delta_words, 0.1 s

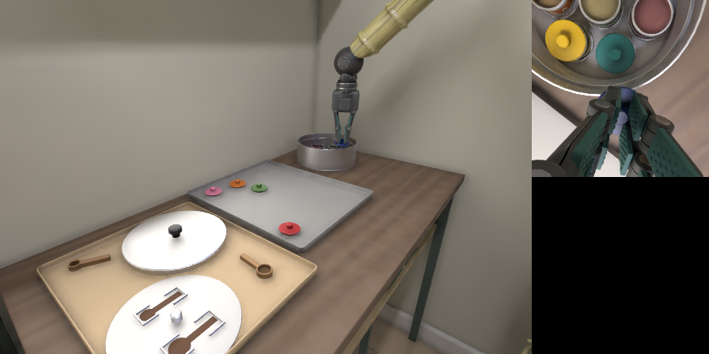R 251 279 978, 0 100 -1, 97 0 -26, 11. Base. Camera 408, -1 40 92, 100 1 0

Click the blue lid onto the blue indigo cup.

R right 4 up 5 away 54 cw 4 close 11 B500500500
